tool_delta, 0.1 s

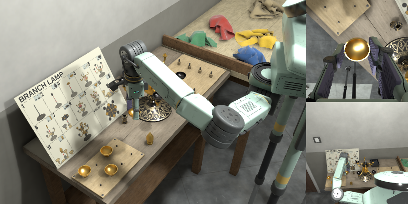R -53 813 920, -1 100 1, -25 -2 97, 42. Base. Camera 981, 1 64 77, 100 -2 0

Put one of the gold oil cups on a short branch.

R483541451499499527490 B500500500
